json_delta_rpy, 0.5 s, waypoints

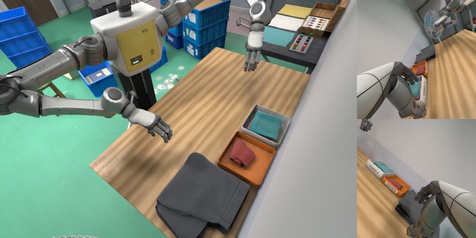R 554 -211 978, 33 15 -93, 85 38 36, 68, tips 12 9 134, 25 93 135, 6 93 135, -12 93 132. L 558 336 1045, 10 -12 -99, -60 78 -15, 66, tips 12 -10 134, 25 -92 136, 7 -92 135, -11 -93 131. Base. Camera 955 -396 1601, -51 36 -78, 64 76 -7

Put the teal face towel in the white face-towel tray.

{"right": {"position": {"x": -6.2, "y": -3.9, "z": 13.5}, "rotation": {"roll": -0.4, "pitch": 0.6, "yaw": 0.0}, "grip": 0.76, "thumb": {"thumb_x": -0.9, "thumb_y": -6.2, "thumb_z": 0.0}, "index": {"index_x": 0.0, "index_y": 6.6, "index_z": 0.0}, "middle": {"middle_x": -0.1, "middle_y": 6.5, "middle_z": 0.0}, "ring": {"ring_x": 0.0, "ring_y": 6.6, "ring_z": -0.7}}, "left": {"position": {"x": -22.6, "y": 1.0, "z": 7.4}, "rotation": {"roll": 0.3, "pitch": 0.4, "yaw": 1.0}, "grip": 0.74, "thumb": {"thumb_x": -1.0, "thumb_y": 6.5, "thumb_z": 0.0}, "index": {"index_x": 0.0, "index_y": -6.1, "index_z": 0.0}, "middle": {"middle_x": 0.0, "middle_y": -6.4, "middle_z": 0.0}, "ring": {"ring_x": 0.0, "ring_y": -5.7, "ring_z": 0.0}}}
